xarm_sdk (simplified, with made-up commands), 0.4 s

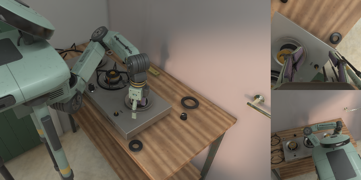R 468 -203 134, 1 0 -100, -84 -54 -1, 80. Base. Camera 25 -737 840, 47 59 -65, 79 -62 1
arm.set_servo_cartesian([467.9, -202.7, 133.9, -179.6, -0.1, -57.2])
arm.set_gripper_position(567)
base.move(0.0, 0.0, 0.0)

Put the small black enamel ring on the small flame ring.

arm.set_servo_cartesian([419.3, -256.6, 117.8, -179.7, -0.1, -74.3])
base.move(0.1, 0.0, 0.0)
